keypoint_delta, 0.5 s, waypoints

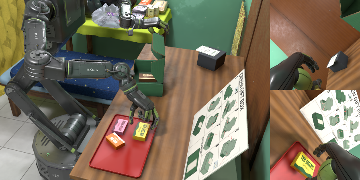R 41 759 869, -10 95 -30, 96 1 -27, 68, tips 15 5 124, 24 88 125, 7 88 126, -10 40 66, -21 39 59. L 172 666 1508, 72 69 9, -69 70 17, 24, tips 15 -27 124, 24 -67 125, 6 -67 125, -10 -41 66, -21 -39 60. Base. Camera 1615, 1 57 82, 100 -2 0

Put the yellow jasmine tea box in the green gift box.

R499534501498501501506500498t500500500i500501500m500500500r500500500l500500500 L500500500503497500497504501t500500500i500501501m500500500r500500500l500500500 B500500500
